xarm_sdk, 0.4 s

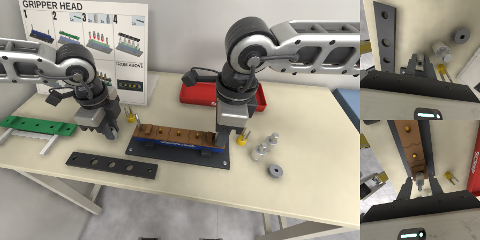R 351 -93 935, 0 0 -100, 99 -14 0, 42. L 392 197 879, 0 0 -100, 99 -14 0, 19. Base. Head 1 49. Camera 118 1 1250, 65 1 -76, 1 -100 0
right.set_servo_cartesian([351.1, -92.6, 934.7, 179.8, -0.2, 81.7])
right.set_gripper_position(323)
left.set_servo_cartesian([392.2, 197.4, 878.7, 179.7, 0.0, 81.9])
left.set_gripper_position(145)
base.move(0.0, 0.0, 0.0)
head.move(0.8, 49.1)

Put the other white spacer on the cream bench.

right.set_servo_cartesian([351.3, -92.6, 934.7, 179.8, -0.1, 81.7])
right.set_gripper_position(0)
left.set_servo_cartesian([392.2, 197.4, 877.8, 179.7, 0.0, 81.9])
left.set_gripper_position(261)
